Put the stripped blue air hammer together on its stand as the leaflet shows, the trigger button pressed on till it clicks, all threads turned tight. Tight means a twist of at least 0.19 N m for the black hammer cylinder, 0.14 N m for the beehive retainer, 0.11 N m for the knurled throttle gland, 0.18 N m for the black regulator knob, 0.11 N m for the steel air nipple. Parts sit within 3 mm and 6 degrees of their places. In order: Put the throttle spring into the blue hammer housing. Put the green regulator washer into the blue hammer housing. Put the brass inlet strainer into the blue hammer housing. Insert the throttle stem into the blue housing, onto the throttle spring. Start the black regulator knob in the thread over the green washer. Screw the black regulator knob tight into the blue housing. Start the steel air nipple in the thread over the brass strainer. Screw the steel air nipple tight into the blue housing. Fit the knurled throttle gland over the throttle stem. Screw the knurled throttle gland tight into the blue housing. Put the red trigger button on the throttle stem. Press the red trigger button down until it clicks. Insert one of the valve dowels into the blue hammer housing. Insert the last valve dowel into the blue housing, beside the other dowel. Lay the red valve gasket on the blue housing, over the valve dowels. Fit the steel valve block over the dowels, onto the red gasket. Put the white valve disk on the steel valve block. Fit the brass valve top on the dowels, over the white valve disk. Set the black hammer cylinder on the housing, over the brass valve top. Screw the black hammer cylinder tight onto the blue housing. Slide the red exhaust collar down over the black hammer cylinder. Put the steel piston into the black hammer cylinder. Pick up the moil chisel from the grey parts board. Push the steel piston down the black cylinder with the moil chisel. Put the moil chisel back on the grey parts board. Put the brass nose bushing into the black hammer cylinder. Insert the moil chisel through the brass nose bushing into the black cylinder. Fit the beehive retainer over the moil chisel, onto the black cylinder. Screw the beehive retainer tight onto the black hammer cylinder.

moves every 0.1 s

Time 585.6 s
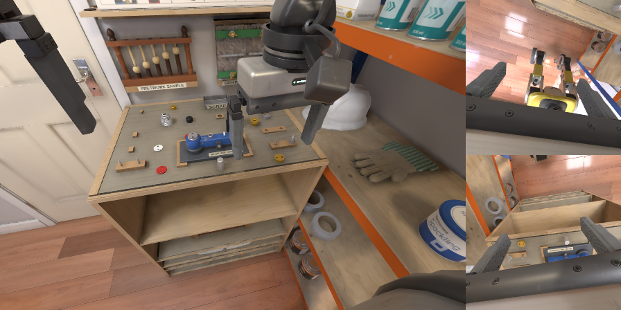C544 R515547305500600500404500471110e587490302 L446526286500600500596500529110e389485243 E484545

hold
E498490
E493465
E486432
E480404
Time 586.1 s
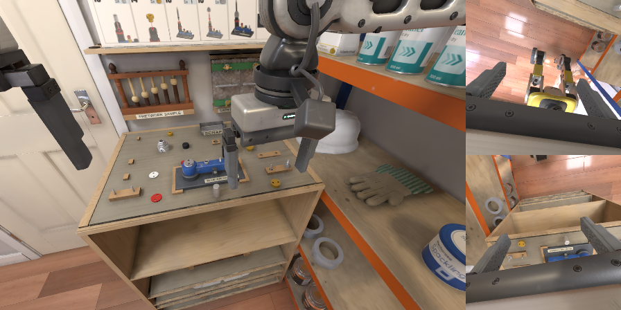C534 R512551303500600500405500468110e584494303 L444530282500600500595500532110e389489237 E481535

E477391
E478397
E484423
hold
hold
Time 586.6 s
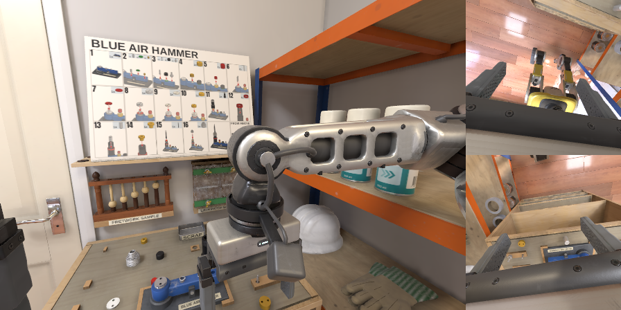C509 R505561302500600500409500459110e577504308 L439540274500600500592500540110e388499225 E476510

hold
hold
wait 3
E498507
E494529
E488561
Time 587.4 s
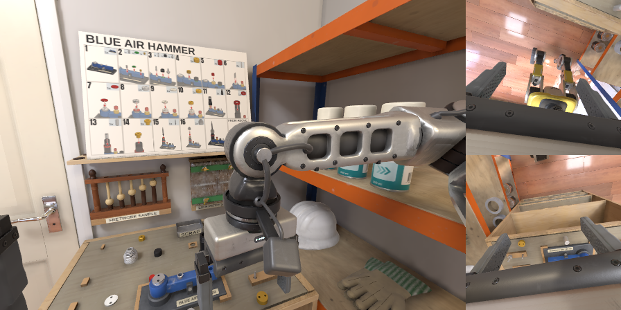C512 R504560302500600500409500458110e576503309 L439539273500600500591500542110e388498223 E475513

E482591
E478607
E479603
E484580
hold
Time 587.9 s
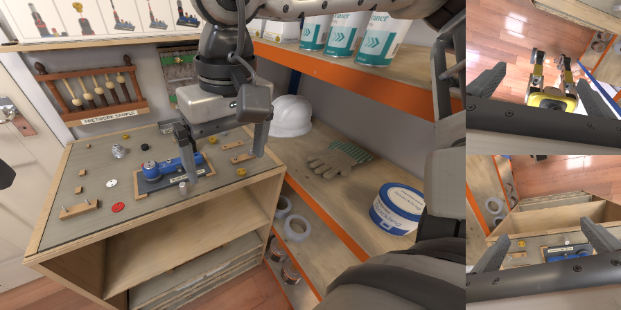C541 R496548306500600500414500449110e567491321 L434528271500600500586500551110e389486216 E470542

hold
hold
hold
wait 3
R500498500 L500498500
R500493500e500493500 L500493500e500493500
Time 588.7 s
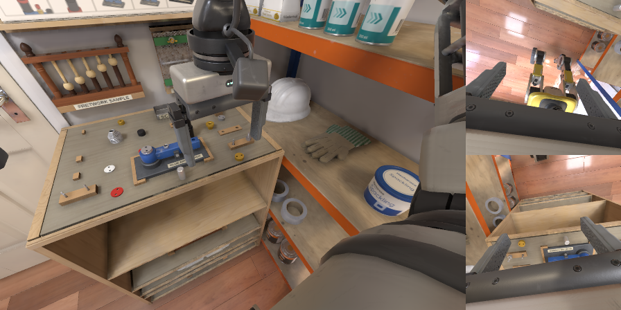C544 R495547307500600500415500448110e566490322 L434526271500600500586500552110e389486215 E469544

R500485500e500484500 L500485500e500484500
R500480500e500479500 L500480500e500479500
R500481500e500480501 L500481500e500480500
R500486500e500486501 L500486500e500485500
Re500494500
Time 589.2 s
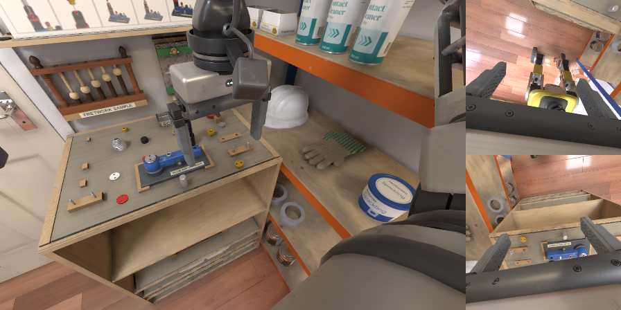C543 R495547307500600500415500448110e566490322 L434527271500600500586500552110e389485215 E469544

hold
hold
hold
hold
B500500501
B500500506
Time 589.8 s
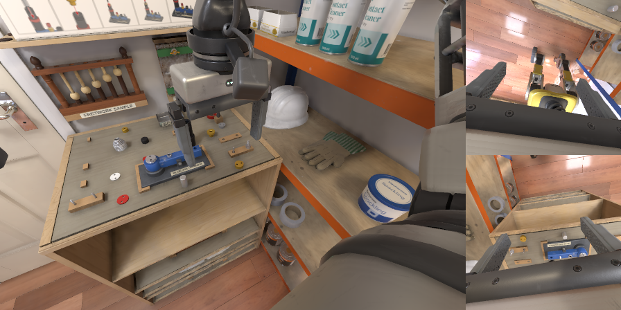C544 R495547307500600500415500448110e566490322 L434527271500600500586500552110e389485216 E469544

B500500516
B500500528
B500500539
R499500500 L499500499 B500500549
B500500557
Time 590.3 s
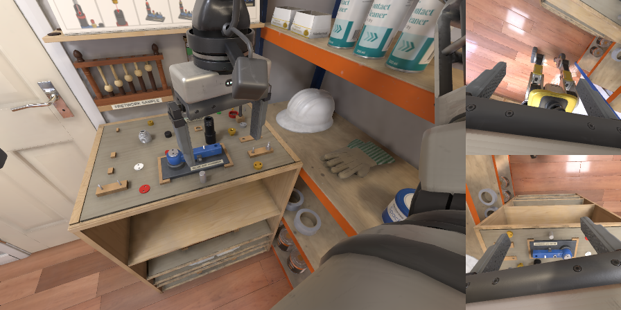C544 R495547307500600500415500448110e566490322 L434527271500600500586500552110e389486215 E469544

B500500564
B500500570
B500500575
R499500499 B500500577
B500500578
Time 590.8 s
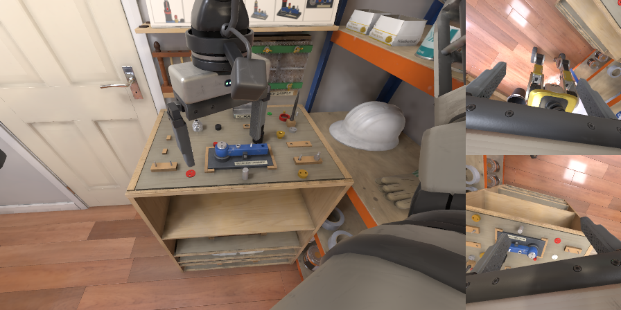C544 R495547307500600500415500448110e566490322 L434527270500600500586500552110e389486215 E469544

B500500577
B500500575
B500500570
B500500565
B500500558
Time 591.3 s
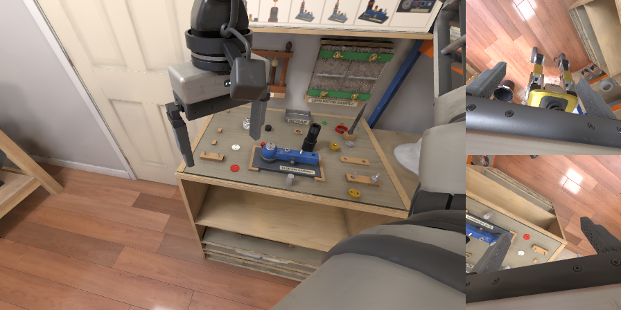C544 R495547306500600500415500448110e568490321 L434527271500600500586500552110e389486218 E469544

R501500500 B500500550
B500500540
B500500530
B500500519
R501500501 L501500501 B500500508
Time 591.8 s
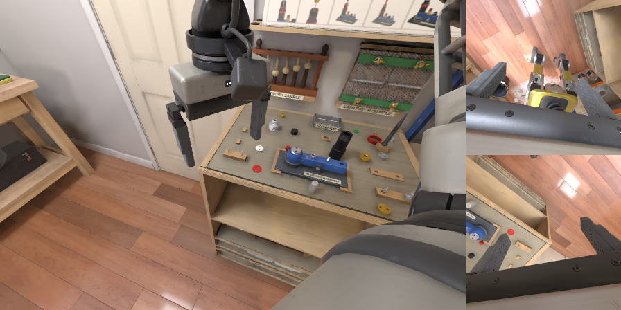C543 R495547306500600500415500448110e566490322 L434527271500600500586500552110e389486216 E469544

B506500502
B518500500
B532500500
B544500500
B553500500
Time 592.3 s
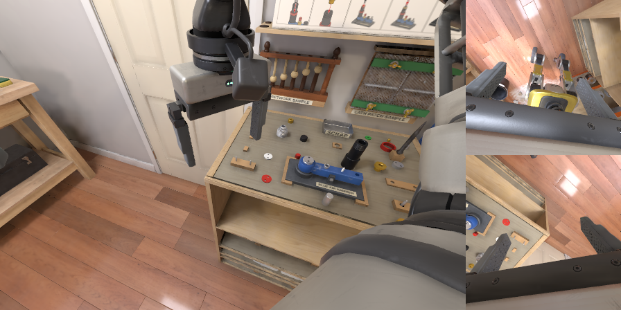C543 R495547307500600500415500448110e567490320 L434527271500600500586500552110e391485213 E469544

B558500500
B561500500
B561500500
R500500500 B558500500
B551500500
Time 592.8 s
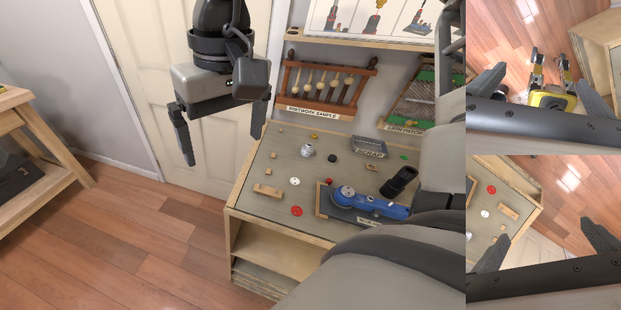C544 R495547307500600500415500448110e566490322 L434527271500600500586500552110e390485215 E469544

B541500500
B529500500
B516500500
B504500498
B499500490
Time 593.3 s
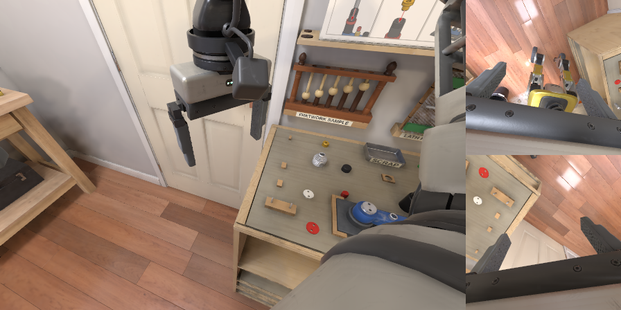C544 R495547307500600500415500448110e566490322 L434527271500600500586500552110e390485215 E469544

B499500479
B500500467
B500500457
R501500500 B501500447
L501500500 B501500439
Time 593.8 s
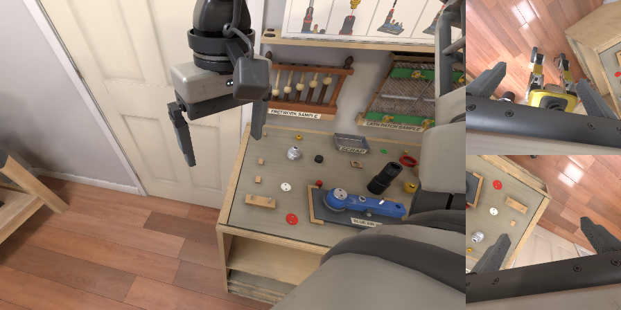C543 R496547307500600500415500448110e564490324 L434527271500600500586500552110e390485213 E469544

B500500432
B500500427
L501499500 B500500424
R501500500 B500500423
B500500424
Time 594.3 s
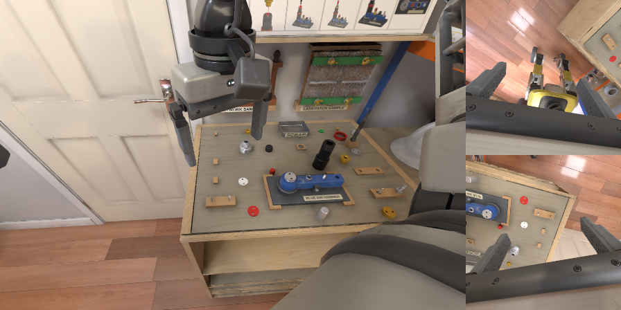C544 R496547307500600500415500448110e566491322 L434526271500600500586500552110e390485216 E469544

B500500426
B500500430
B500500436
B500500443
B500500452
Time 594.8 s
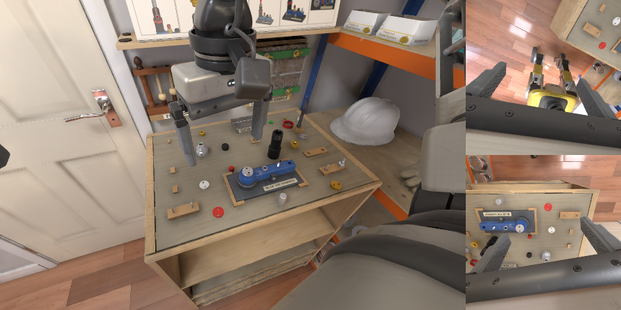C544 R496547307500600500415500448110e564491323 L434526271500600500586500552110e390485214 E469544

B500500462
R499500500 L499500499 B500500473
B500500485
R498500499 L499500499
hold
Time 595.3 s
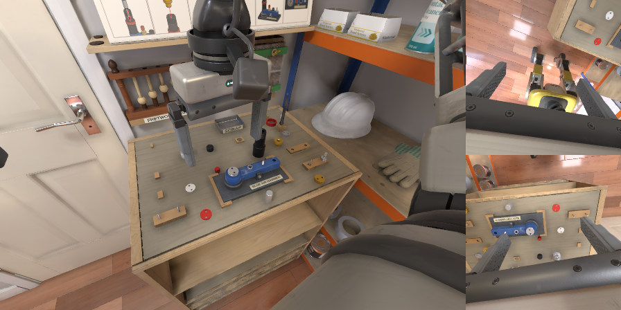C544 R495547306500600500415500448110e566490322 L434526271500600500586500552110e389485216 E469544

hold
hold
R501500501
hold
hold
hold
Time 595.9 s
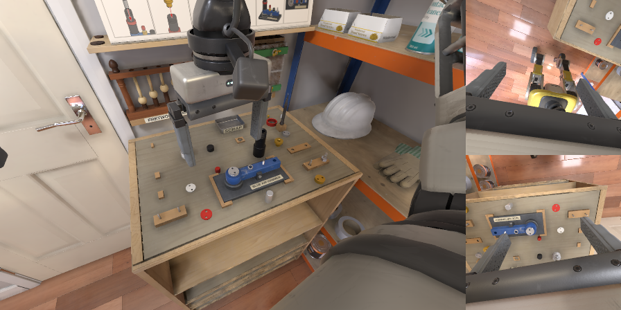C544 R495547307500600500415500448110e566490322 L434526271500600500586500552110e389485215 E469544

B500500504
B500500512
B500500521
B500500531
R499500500 B500500540
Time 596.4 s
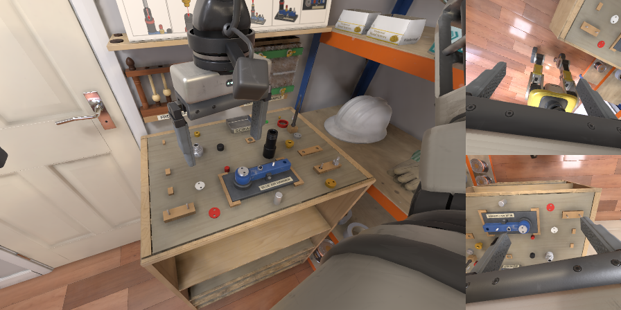C544 R495547307500600500415500448110e567490321 L434526271500600500586500552110e389485217 E469544

L499500499 B500500548
B500500556
B500500563
B500500568
B500500572
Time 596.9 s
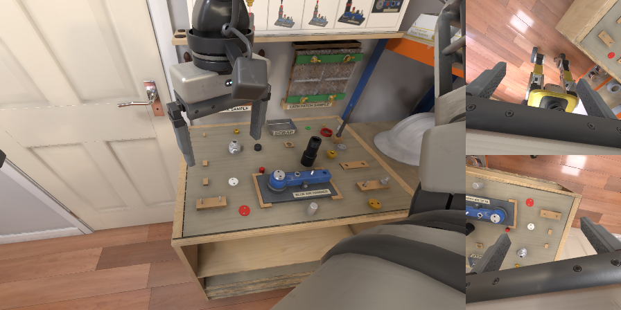C544 R495547307500600500415500448110e569490320 L434526271500600500586500552110e389486218 E469544

B500500576
R499500499 B500500579
B500500581
B500500581
B500500579
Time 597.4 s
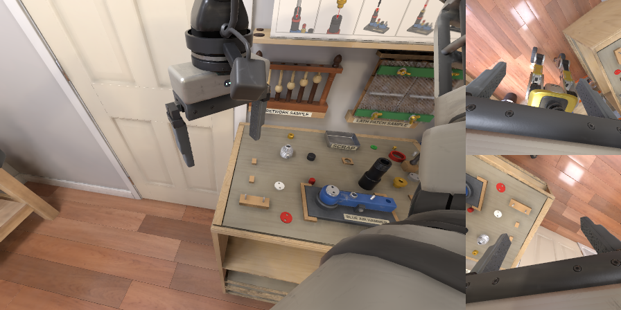C544 R495547306500600500415500448110e565490322 L434526271500600500586500552110e389486215 E469544

B500500576
B500500573
B500500568
B500500563
R501500500 B500500556
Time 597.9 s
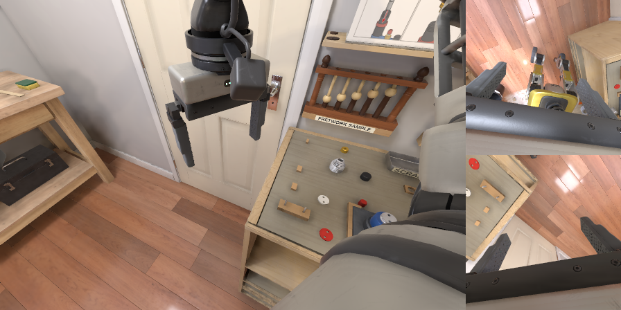C544 R495547306500600500415500448110e568490321 L434526271500600500586500552110e389486218 E469544

B500500549
B500500540
B500500532
R501500501 B500500522
L501500501 B500500513
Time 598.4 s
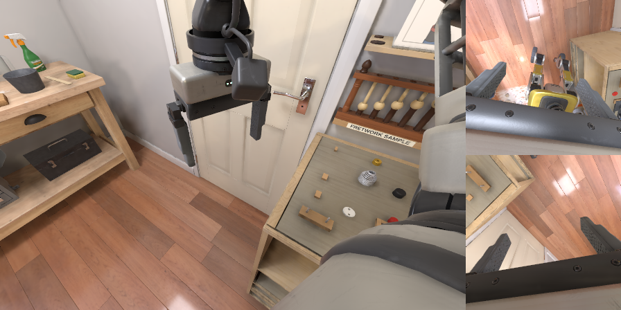C543 R495547307500600500415500448110e566490322 L434526271500600500586500552110e389486216 E469544

B498500501
B491500485
B481501467
R502499498 B472501452
R503499498 L502499499 B466502442
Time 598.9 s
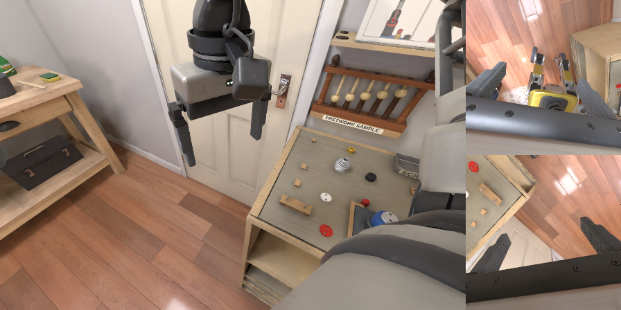C544 R496547307500600500415500448110e563490325 L434526271500600500586500552110e389486215 E469544

B464502439
L500500500 B467502443
B473501454
B483500470
B494500487
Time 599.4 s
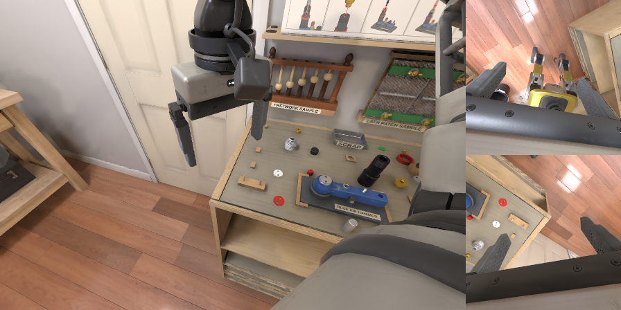C543 R496547307500600500415500448110e565491323 L434526271500600500586500552110e389485216 E469544

R497501501 L498501501 B504500489
B510500476
R500500501 B515500458
B518499444
L501500501 B520499436
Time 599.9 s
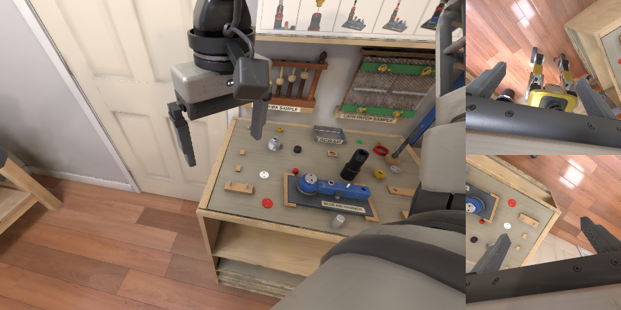C543 R496547307500600500415500448110e564490322 L434526271500600500586500552110e390486212 E469544

B521499433
R501500500 B521499435
B519498443
B515499455
R500500500 B510500470
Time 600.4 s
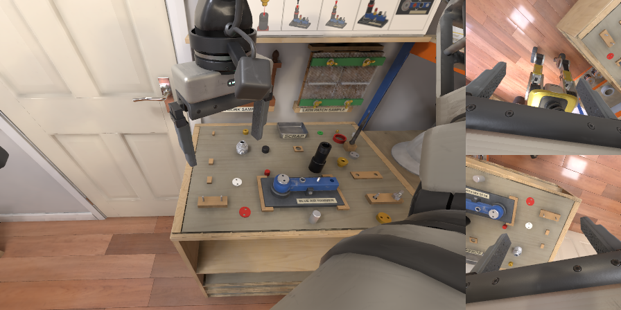C544 R496547307500600500415500448110e566490321 L434527271500600500586500552110e389485215 E469544

R499500499 B504500486
R498500499
hold
hold
R500500500 L499500500
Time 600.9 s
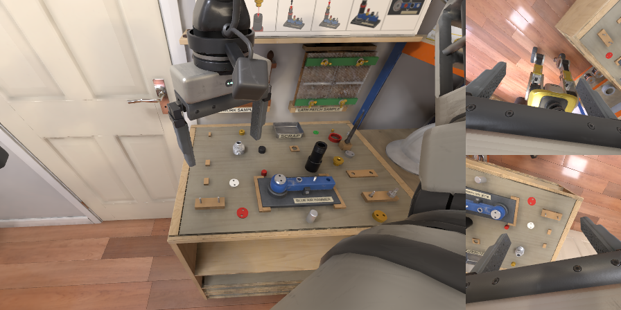C543 R495547307500600500415500448110e566490322 L434526271500600500586500552110e389485216 E469544

hold
hold
hold
E498500
E484500
E459500
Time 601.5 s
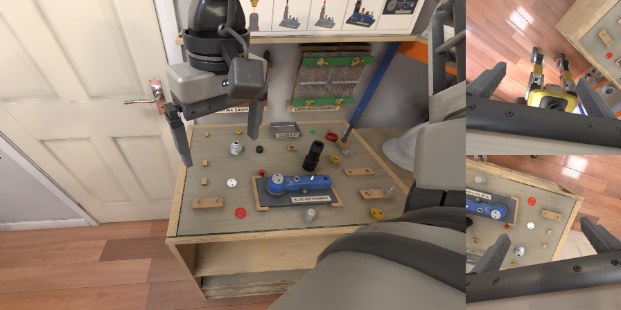C544 R493547306500600500416500445110e563490324 L432526268500600500584500554110e390486212 E467544

E437500
E432500
E449500
hold
hold
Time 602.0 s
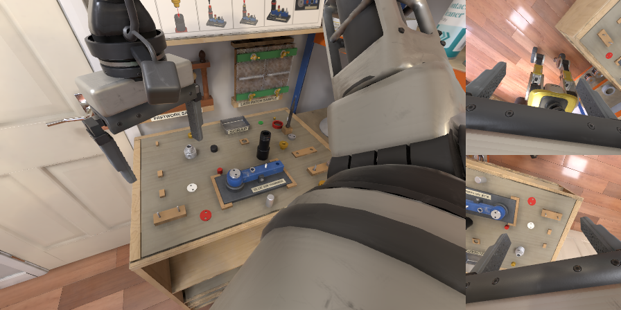C544 R473547302500600500434500425110e535490338 L424526249500600500566500575110e399486183 E451544

hold
hold
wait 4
R500500502500502500500
R501499505501504500500
R502498508502507500500
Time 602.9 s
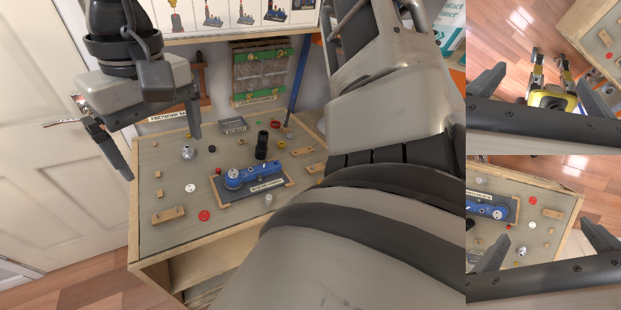C544 R472547303500600501432501427110e535490338 L424526249500600500566500575110e399486182 E451544

R502498511502509501500e509495497
R503498514503511501500e511494496
R505497516503513501500e512495496
R506496519503516501500e514496495
R507495521503518502500e517495494
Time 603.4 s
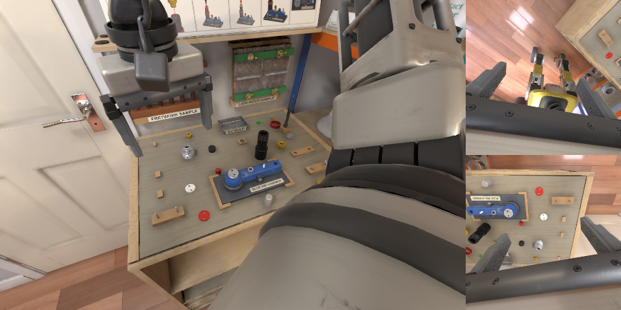C543 R474546311499600505417502444110e541488336 L424527249500600500566500575110e399486182 E451544

R508494523503520502500e518496494
R510494525504523503500e519496494
R512494527504525503500e521497493
R514493527503526504500e523498492
R516493528502527505500e525500491
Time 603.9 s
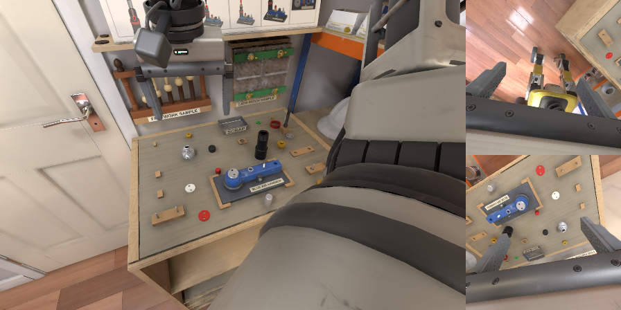C544 R481542326497599513401498490110e553486333 L424526249500600500566500575110e399486182 E451544

R518494528502529505500e525501491
R520495528501530506500e525504491
R522496527500531506500e526507492
R523497526499532507500e526509492
R523499525499533508500e525511492
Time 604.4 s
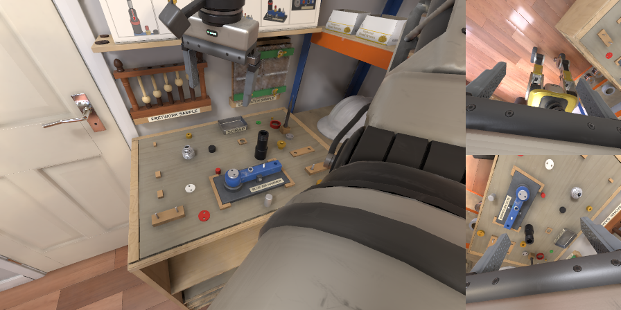C544 R491540340493599515410488541110e567490328 L424526249500600500566500575110e399486182 E451544

R523501523498533508500e524514492
R523504521496533508500e523516493
R522507519495533508500e521518494
R520510517494532508500e519520496
R518512515492531508500e516522497
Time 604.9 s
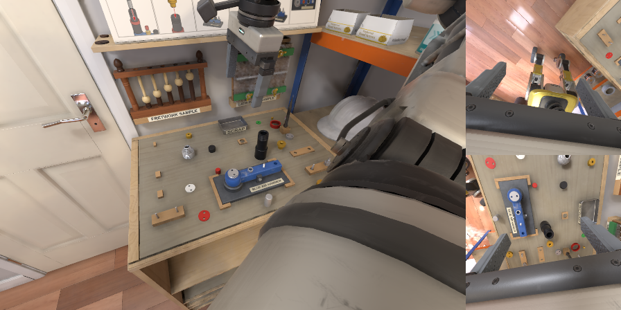C544 R503543351487598513454482587110e580500325 L424526249500600500566500575110e399486182 E451544

R515514513491530507500e513523499
R511517511491530506500e510524501
R507519508491529506500e507524502
R503519506490527505500e505525504
R499520504489525505500e501524506
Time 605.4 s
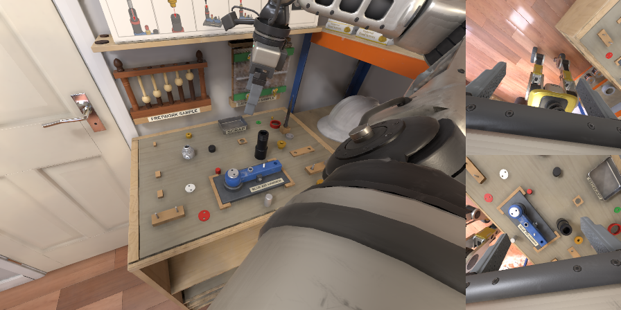C544 R508553357478598503513500599110e585513325 L424526249500600500566500575110e399486183 E451544

R495520503490524503500e499523507
R492519502490523502500e495521509
R490518501490522501500e492520511
R487517500491520500500e490516511
R485516499492519499500e488513511
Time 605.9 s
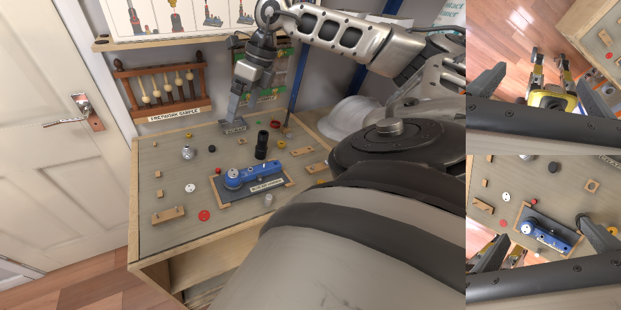C544 R503563357475597495552517584110e582524330 L424526249500600500566500575110e399486182 E451544

R485514499492518498500
R485511499493517498500e486510511
R484509499495516497500e486504510 Le500498500
R485508499497515496500e485501511
R484507500498517495500e483499511 Le501499500
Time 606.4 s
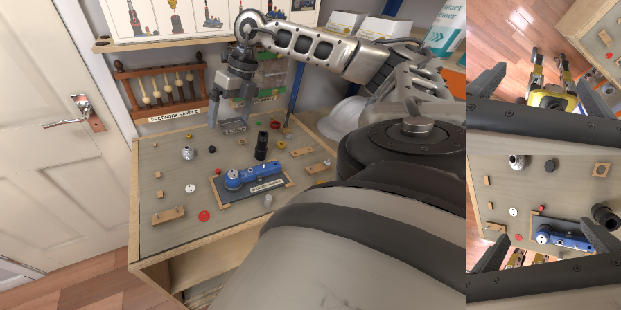C543 R494569357479597493576521562110e574529336 L424527249500600500566500575110e399486182 E451544

R486506500498515495500e484496510 Le502499500
R489504502499514495500e486496507
R491502503500513495500e486494507 Le499503501
R493501503501513495500e488491505
R493499504502512495500e489491505
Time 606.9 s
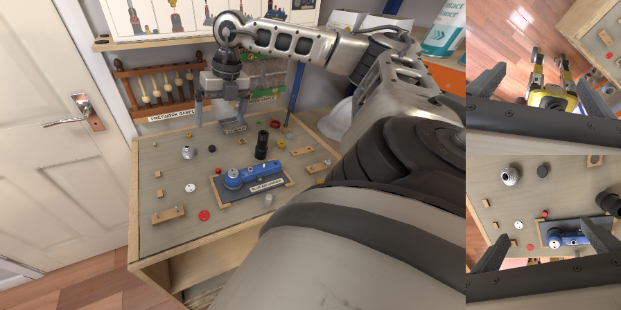C544 R489570358487599497591513540110e566525340 L424527249500600500566500575110e399486182 E451544

R495499504503511495500e490491504
R497499505503511496500e492492503
R497498506503511496500e491491503
R498498505503510497500e493490502
R499497505504508497500e495490501
